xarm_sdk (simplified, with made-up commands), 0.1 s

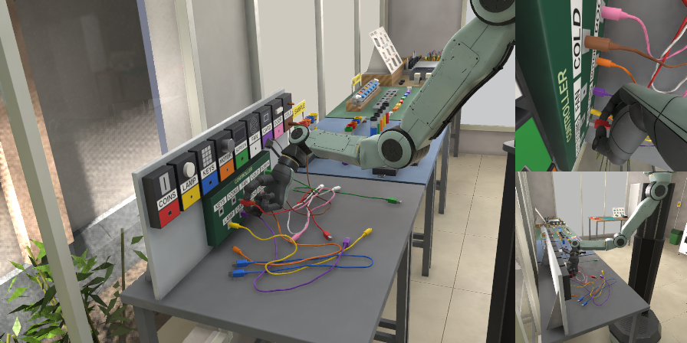R 517 -451 962, 94 34 -6, -7 -1 -100, 1, tips 22 42 129, 24 69 132, 8 54 76, -14 52 67. Base. Camera 825 768 1550, -26 -89 -36, -95 31 -8
arm.set_servo_cartesian([516.7, -450.7, 961.6, -93.7, 0.9, -70.2])
arm.set_gripper_position(6)
arm.move_thumb(21.5, 41.6, 128.6)
arm.move_index(24.4, 69.2, 131.5)
arm.move_middle(8.0, 54.0, 75.7)
arm.move_ring(-13.8, 51.6, 67.3)
base.move(0.0, 0.0, 0.0)

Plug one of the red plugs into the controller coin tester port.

arm.set_servo_cartesian([522.5, -454.1, 962.5, -93.6, 4.8, -71.5])
arm.set_gripper_position(0)
arm.move_thumb(24.6, 59.3, 119.0)
arm.move_index(28.2, 51.1, 120.5)
arm.move_middle(8.0, 53.5, 76.0)
arm.move_ring(-13.8, 51.5, 67.6)
base.move(-0.1, 0.0, 0.0)
